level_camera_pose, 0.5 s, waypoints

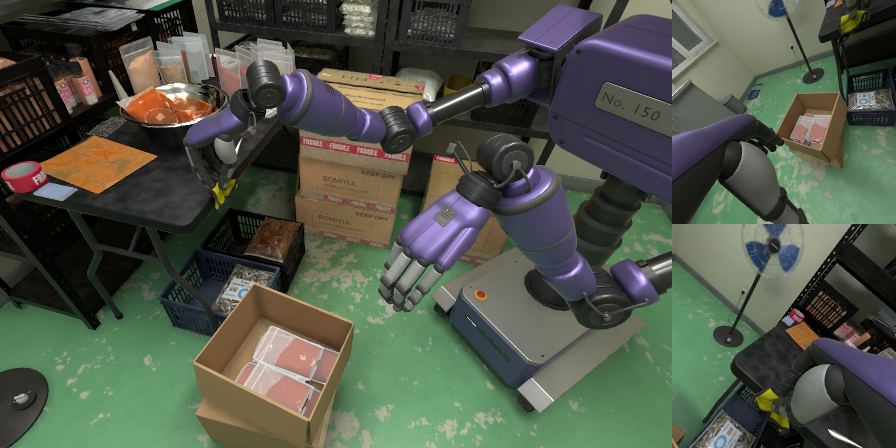R -328 618 841, -6 100 2, -99 -6 14, 0, tips 27 68 218, 37 95 220, 7 93 219, -22 88 213, -49 93 191. L 230 676 565, 10 99 6, 86 -11 50, 168, tips 26 19 216, 37 -182 218, 7 -183 219, -22 -184 213, -49 -181 180. Camera 1402, 2 68 74, 100 -3 0
R418654460494600502401494514000t500500500i500500500m500500500r500500500l500500500 L557669391510599506586489550168t500500500i500500500m500500500r500500500l500500500

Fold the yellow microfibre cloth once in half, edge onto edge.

R407656462493600501401493514000t500512496i499492497m499498500 L557669391510599506586488550168
